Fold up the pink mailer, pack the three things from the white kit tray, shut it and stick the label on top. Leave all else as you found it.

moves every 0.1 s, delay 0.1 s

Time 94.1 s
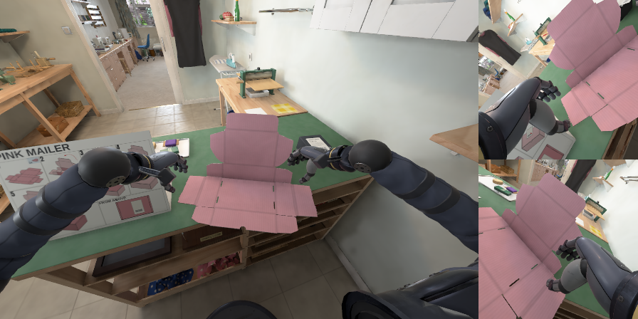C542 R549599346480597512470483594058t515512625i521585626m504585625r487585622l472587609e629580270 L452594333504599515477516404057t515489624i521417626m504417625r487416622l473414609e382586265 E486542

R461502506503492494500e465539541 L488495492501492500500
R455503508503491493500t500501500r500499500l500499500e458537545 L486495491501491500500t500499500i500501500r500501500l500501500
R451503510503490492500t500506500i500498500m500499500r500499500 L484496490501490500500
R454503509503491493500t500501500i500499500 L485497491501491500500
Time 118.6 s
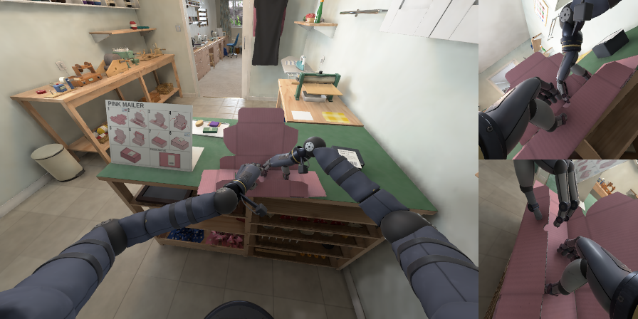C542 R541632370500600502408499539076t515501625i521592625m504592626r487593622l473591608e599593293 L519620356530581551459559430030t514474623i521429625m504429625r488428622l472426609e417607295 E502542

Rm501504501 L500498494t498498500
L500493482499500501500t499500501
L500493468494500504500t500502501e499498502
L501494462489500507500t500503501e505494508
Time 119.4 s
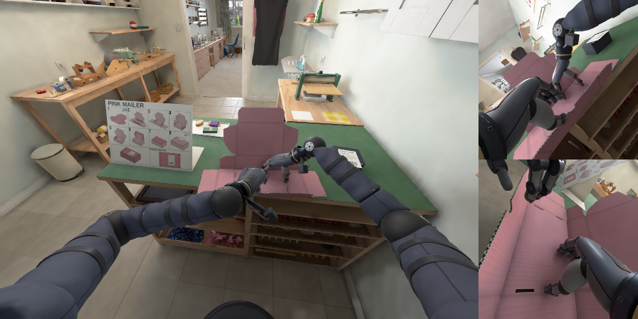C542 R541632370500600502408499539076t515501625i521592625m504592625r487593622l473592608e599593293 L519611340520591535454540421031t514475625i521429625m504429625r488428622l472426609e421602300 E502542

L502488508490500506500
L501497505
hold
hold
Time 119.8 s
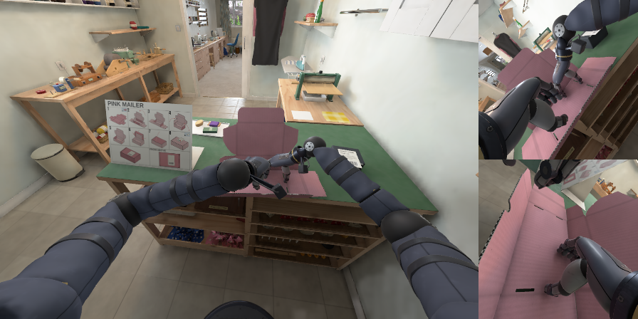C542 R541632370500600502408499539077t515501624i521592625m504593625r487593622l473592608e599593293 L519605341512597521451524416034t515478624i521429625m504429625r488428622l472426609e426595307 E502542

Rt499507501
L500502503499500500500
L496503496501499499500t500498500i500501500r500503500l500503500
L489504484505496497500t500493499i500503500m500501500
L484506475507494496500t500495500i500505500m500505500r500505500l500505500e484513487
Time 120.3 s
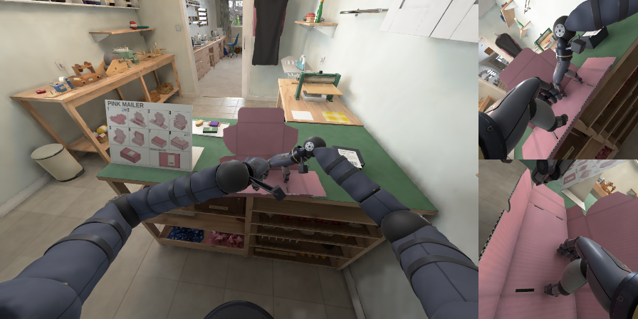C542 R540632370500600502408499539076t515501624i521592625m504593625r487593622l473592608e599593293 L518605339513596523452527416033t515477624i521429625m504429625r488430622l472427609e426595306 E502542

L483508475508493496500i500505500
L485511480509493496500t500498500i500505500m500505500r500505500l500505500
L487513485509494496500t500497500i500504500m500505500
L490515490510494496500i500502500m500501500r500505500l500505500
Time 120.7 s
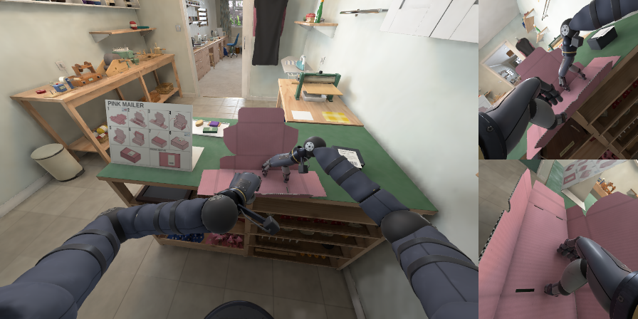C542 R541632370500600502408499539076t515501624i521592625m504593625r487593622l473592608e599593293 L511608329516591538463541417022t515472624i521435625m504434625r488435622l472433609e419602300 E502542

L492518495510494496500t500499500i500503500m500503500
L493525500512494496500t500497500i500505500m500505500r500506500l500506500
Rt498507501 L494535503514493495500t500497500m500505500l500505500e488517475
L495540505514494495500t500496500i500505500m500505500r500506500l500506500
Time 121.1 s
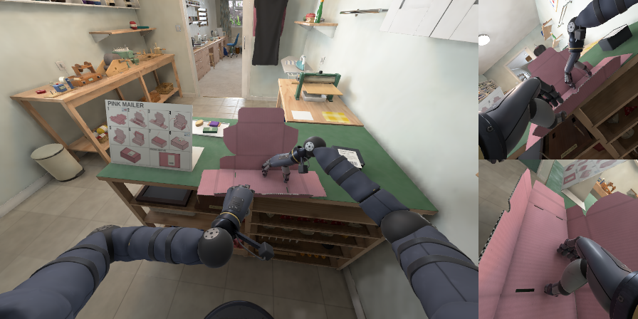C542 R541632370500600502408499539076t515501624i521592625m504593625r487593622l473592608e599593293 L508616326518582554474557422015t515469624i521439625m504439625r488440622l472438610e415609291 E502542

L495537508512495496500t500496500i500505500m500505500r500506500l501506500
L497520517507496498500t500496500i500505500m500505500r500506500l501506500
L499496529500498500500t500496500i500506500m500505500e501492511
L501482541493500502500t500496500i500505500m500505500e503481525
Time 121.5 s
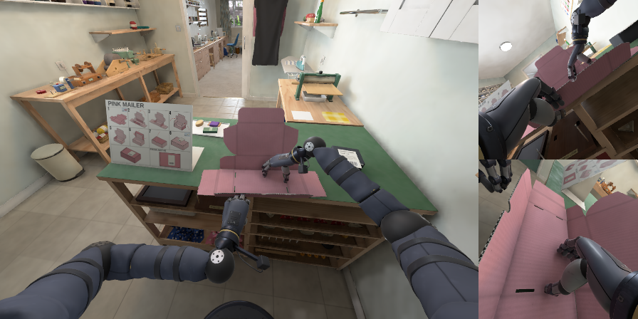C542 R541632370500600502408499540076t515501625i521592625m504592625r487593622l473592608e600593293 L506627331517573566482569429004t515464624i521445626m504445625r488447622l473445610e412615283 E502542

L501484548488500504500t499496500m500504500e504477528
L501494547485500504500t499496500r500501500e506478526
L501503541483500504500t500496500
L501507529486500503500t500498499i500502499m500499500
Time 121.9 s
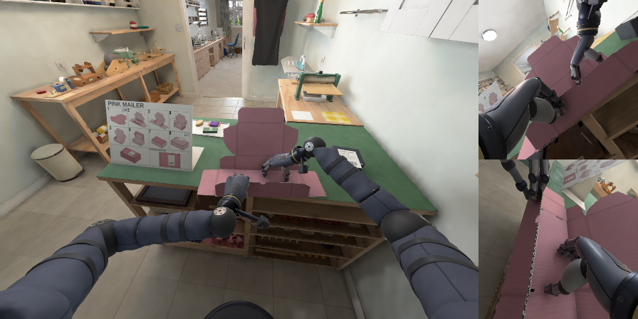C542 R540632370500600502408499540076t515501625i521592625m504593625r487593622l473593608e599593293 L506622348513584552479554419000t515461624i521449626m504451625r488450621l473447609e413606294 E502542

Rt499507500 L501505515493500502500t501493498i500505498m500501500
Lt501495498i500503499m500499500
Lm500499501
hold
Rm501503502 L500503504
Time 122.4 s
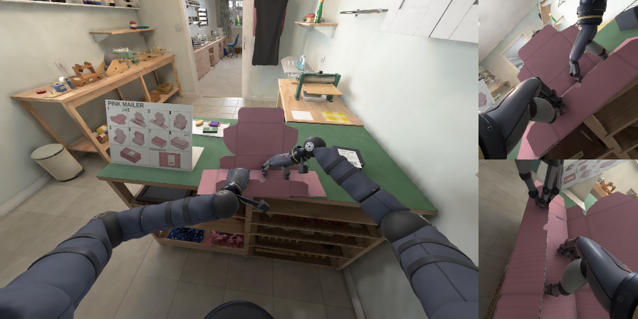C542 R541632370500600502408499539076t515501624i521592625m504593625r487593622l473593608e600593293 L506623352511589545478546414000t515460624i521450625m504451624r488451621l473447609e415603298 E502542

L500505506498500500500
L501508510496500501500
L501508511495500501500
Rt499507501
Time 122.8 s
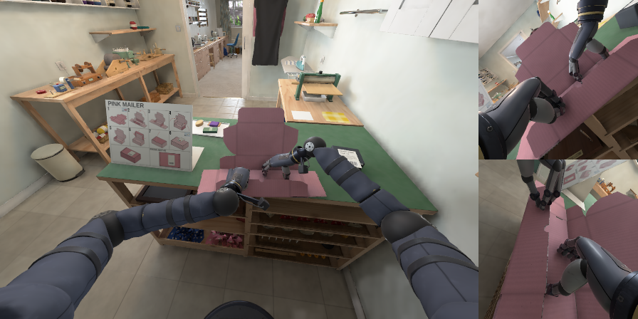C542 R541632370499600502408499539076t515501624i521592625m504593625r487593622l473593608e600593293 L506624354511590542477543413000t515460624i521450625m504451624r488451621l473447609e416602298 E502542

L500505505
Rm502502501
Lt500496499i500501500
L500507507498500501500
L500510510496500502500
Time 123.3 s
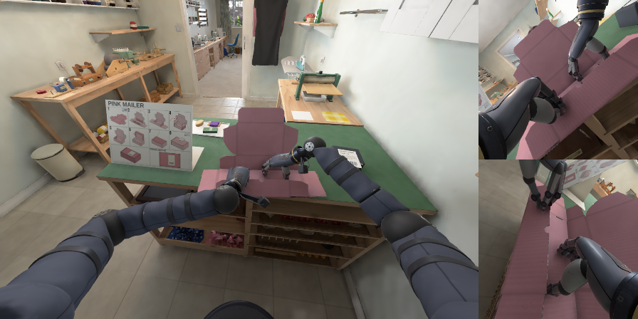C542 R541632370500600502408499540076t515501624i521592625m504593625r487593622l473593608e600593293 L506624354511591540477541412000t515460624i521451625m504452624r488451621l473447609e416602299 E502542

L500512510495500502500
L500511509t501496498i500499500
Lm500498501
hold
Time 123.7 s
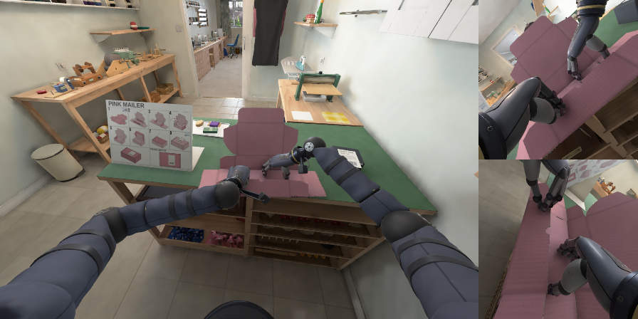C541 R541632370500600502408499540076t514502624i521592625m504593625r487593622l473593608e600593294 L506624356509593536476538410000t514462624i521452625m504453624r488452621l473447609e417601301 E502542

Rt500507501m502501501
L499506501502500499500t500496499
Rt501506501 L498499492509500497500
L498495481515500496500i500499500e488510486
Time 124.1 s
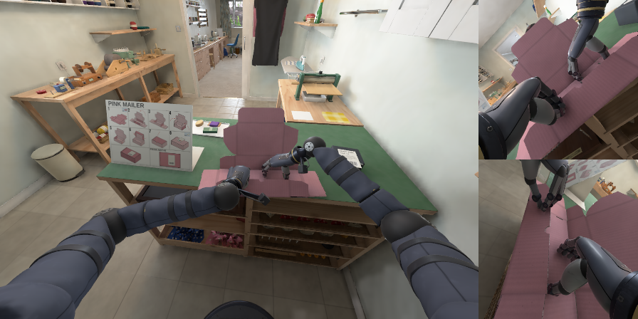C542 R540632370500600502408499540076t515501625i521592625m504593625r487593622l473593608e599593293 L506624355510591539477541412000t514461624i521451625m504452624r488451621l473447609e417601300 E502542

Rm501501501 L498495470517500496500
L499501462516501496500
L500509456515501496500e492523472
Rm500501502 L498511458512500496500t501497499e493519474
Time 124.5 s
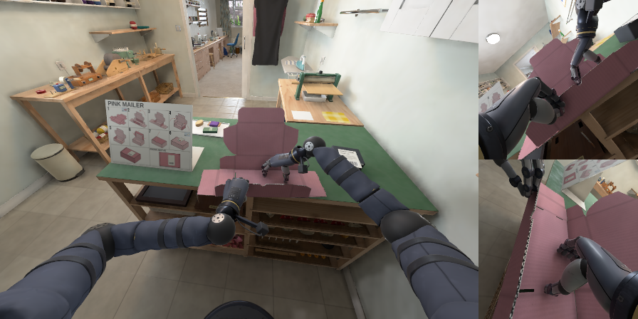C542 R540632370500600502408499539077t515501625i521592625m505592625r487593622l473593608e599593293 L506622341516579560479562424000t514460624i521449625m504451625r488450622l473447609e412607292 E502542

Rt500508500 L496508466
L493500480499501500500m500499500r500499500
L489489494492501502500t500501500i500498500m500497500r500497500l499497500
Rt500508501 L484479504486501503500t500506501i500491501m500491501r500492500l499492500
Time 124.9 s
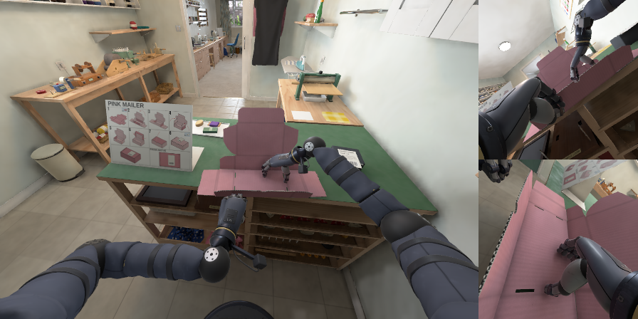C542 R540632370500600502408499539077t515501624i521592625m504593625r487593622l473593608e599593293 L502622328517576562480565426000t515460623i521449625m504450625r488449622l473446609e408612284 E502542

L483473507482502503500t500507501i500489501m500490501r500492499l500493500e487475518
L481474509481503502500t500508501i500491500m500490501r500492500l500492500e485471518
L481478510482502501500t500506500i500494499m500493500r500492500l500493500e483472514
Rt500509501 L479485512485501499500t500506500i500495500m500494500r500493500l500493500
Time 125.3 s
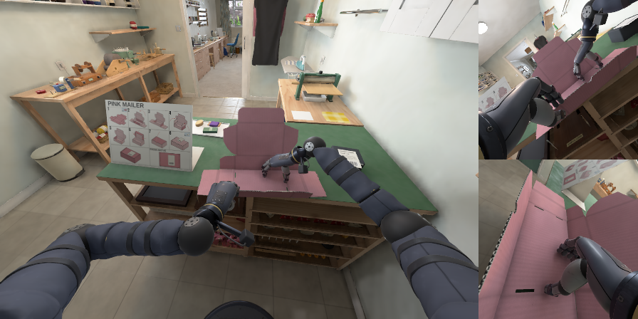C542 R540632370500600502408499539077t515501624i521592625m504592625r487593622l473593608e599593293 L495612329516589543476546415013t515467624i521439626m504439626r488440621l472438609e404603289 E502542

L477493516489500497500i500496500r500495500l500495500
L473499525491498496500t500505500i500496500m500495500r500495500l500495500
Rm500501502 L470501536492495495500m500497500
L468502544493493494500t500504500i500496500m500496500r500496500l500497500
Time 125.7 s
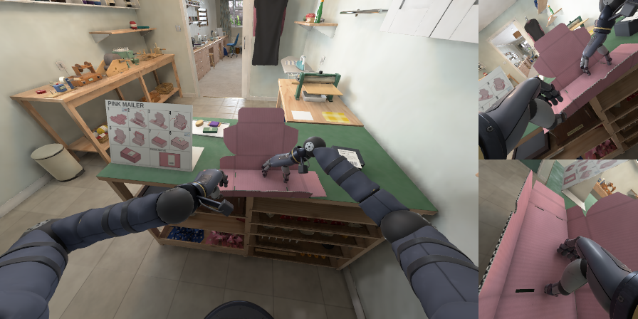C542 R540632370500600502408499539077t515501624i521592625m504592625r487593622l473593608e600593293 L483609338520594528481532407025t514473624i521433625m504433625r488432621l472430610e391593287 E502542

L467502547494492494500m500498500r500498500l500498500
L474502539496494496500
L487502521498497498500
Rm500502501
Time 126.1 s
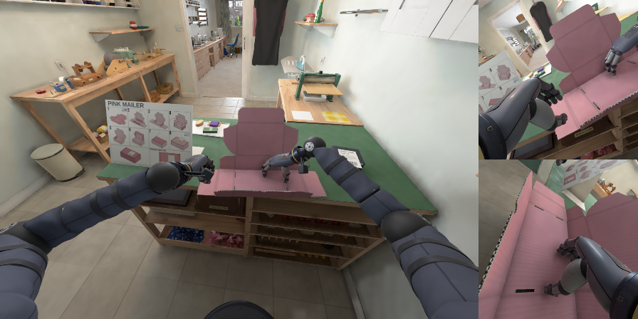C542 R540632370499600502408499539077t515501624i521592625m504592625r487593622l473593608e600593293 L473609352524594524490527404030t514475624i521430625m504431626r488430621l472428610e387589284 E502542

Rt500510500 L501502503
hold
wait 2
Rt500510501 L501503504
L501504506e500498502
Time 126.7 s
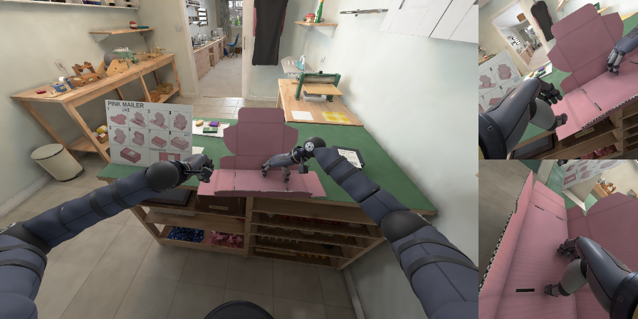C542 R540632370499600502408499539077t515501624i521592625m504593625r487593622l473593608e599593293 L472609352524594525491528404030t514476624i521430625m504431625r488430621l472428610e386589284 E502542

hold
hold
hold
Rm500501502 L499504525499498500500
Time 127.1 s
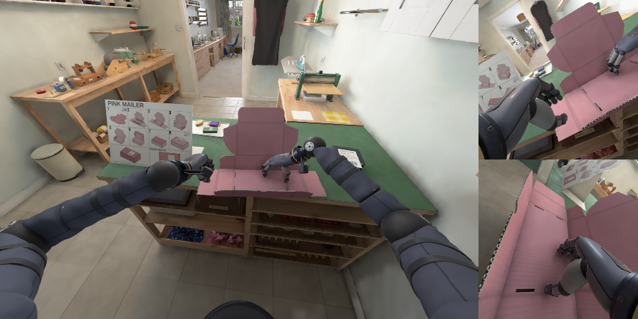C542 R540632370500600502408499539077t515501624i521592625m504593625r487593622l473593608e599593293 L472609353524594525491527404030t514476624i521430625m504431625r488430621l472428610e386588285 E502542

L497507547499497499500
Rm500500502 L498511555499497499500
Rt501510502 L499515552499497498500
L501519547500498497500e518504514
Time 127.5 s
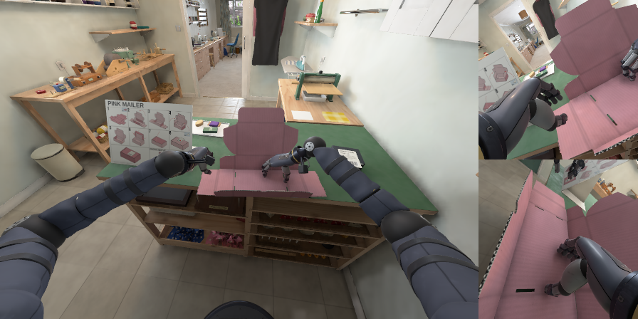C542 R540632369499600502408499539077t515501624i521592625m504593625r487593622l473593608e600593293 L471611367524594524494526404030t514476624i521430625m504431625r488430621l472428610e391589289 E502542

L502523543500498497500e517505512
L503528539500498496500e518509509
Rt500505500i500498500m500499500 L505531534500498494500e518512506
Rt501507501i500495501m500498500 L508531526500499492500
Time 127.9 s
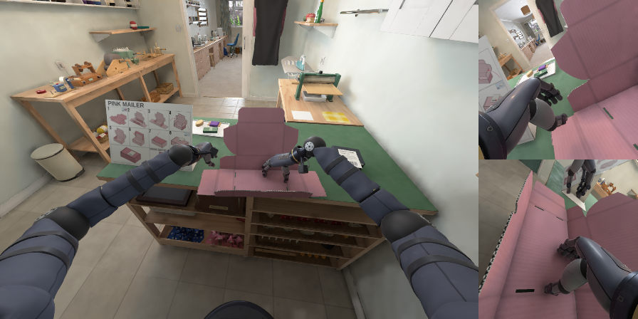C542 R540632370500600502408499539076t515501625i521592625m504592626r487593622l473593608e599593293 L472621386529592524499526403030t514476624i521430625m504431625r488430621l472428609e401593296 E502542

Rt501513501i500493501m500497500 L511527518499500489500
Rt501513500 L515517508497501486500
Rt501512500i500496500 L517507500495501484500
Rt501513500i500495500 L513498490494502484500
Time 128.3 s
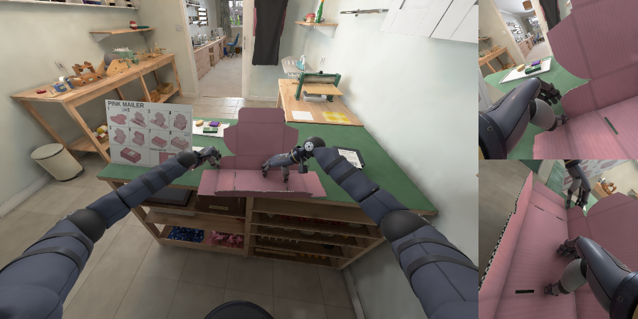C542 R540632369500600502408499539076t515500625i521590626m504591625r487593622l473593608e599593293 L478629391545587522502523403030t514476624i521430625m504431625r488430621l472428610e405597295 E502542

Rt501512501i500496500 L507492482493504485500
Rt500509501i500497500m500499500 L507487477493504487500
Rt500507501i500498501 L513487475494504489500
Rt500506501i500499501 L523489478496503493500i500501500
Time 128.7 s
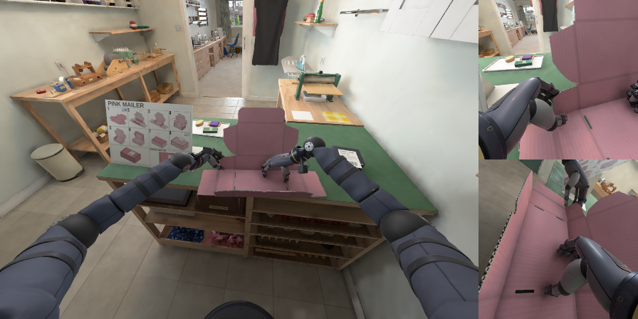C542 R540632369500600501408499539076t515499624i521590625m504591625r487593622l473593608e600593293 L483624381563577511502513401031t514476624i521429626m504431625r488430621l472428610e400597291 E502542

Rt501505501i500500501m501500501 L529492484498502496500i500502500
L523496490
Rt501504500i500501499m500501500 L510498495t499498500i501503500
Rt501505500i500500499 L489501501e489493497
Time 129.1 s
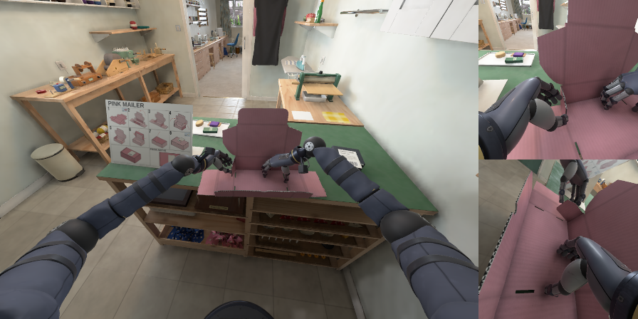C542 R540632369499600501408499539076t515500624i521590626m504591625r487593622l473593608e599593293 L491621374567573509501511401032t515477624i521429626m504431625r488430621l472428610e401600291 E502542

Rt501506501i500499500 L473503505499500501500e480488493
Ri500499501m500500501 L468509515499500502500e485488497
Rt501505501i500500501 L473513524500500503500e495490503
Rt501504500 L485511520500500503500i500499500
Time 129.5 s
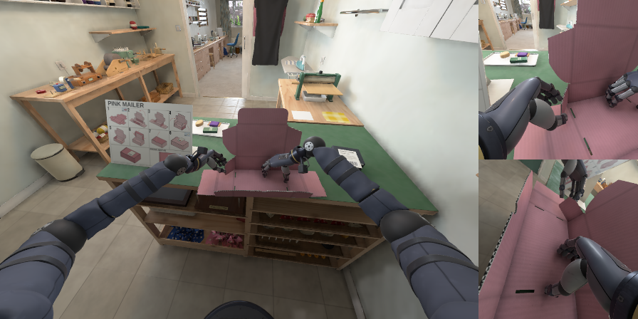C542 R540632370500600501408499539076t514500624i520591626m504591625r487593622l473593608e600593293 L481622377566575508500511401029t515475625i521432626m504431625r488430621l472428610e396595290 E502542

Rm500501500
hold
Rt500503501
hold
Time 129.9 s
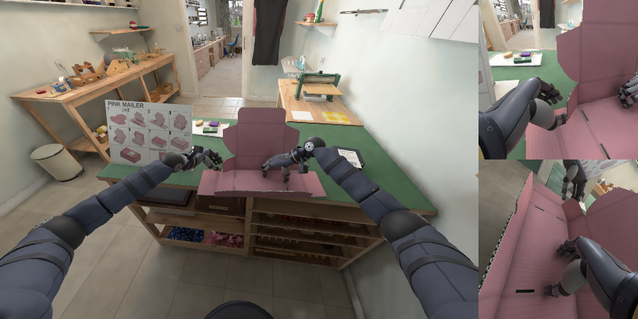C542 R540632369499600501408499539076t514500624i521591626m504591625r487593622l473593608e599593293 L478623380565576508500511401030t515475625i521431626m504431625r488430621l472428609e396594290 E502542

Ri501501500 L501503505499500499500
L506504518495501495500
L513504530491503490500
L521503528491503487500
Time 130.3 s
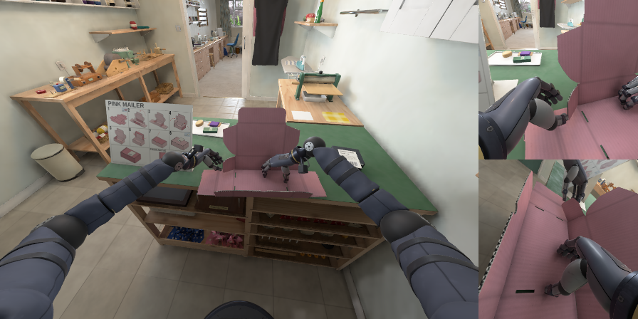C542 R540632370499600502408499539076t514500624i520591626m504592625r487593622l473593608e599593293 L480624384569573504499507400032t514478625i521431626m504431625r488430621l472428609e400594295 E502542

Ri501501500 L530506516493502486500
L536509506497500486500t503489499
Rt501508501i502499500m501500501 L536511501500499487500t501488499i500502500m500501500r500504500l500504500
Rt501509501i502497500m501499501 L526509501501499492500t500488498i500504499m500502499r500501500l500501500
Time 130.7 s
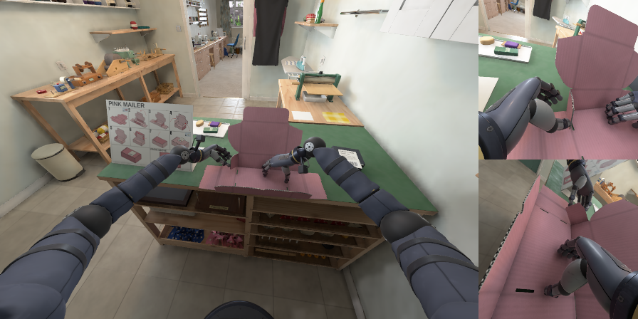C542 R540632370500600502408499539079t515498624i519592625m503592625r487593622l473593608e599593293 L491624388582557496496499400033t515479625i521431626m504431625r488430621l472428610e410599298 E502542

L514503501501499497500t501491498i500507499m500504499r500504500l500504500
L510502500t500491498i500506499m500504499r500502500
Rt500508501i501498501m500500501 L508503501t500494499r500505500l500505500
Rt500507501i501499501 L507503502t500494499i500503500m500503500
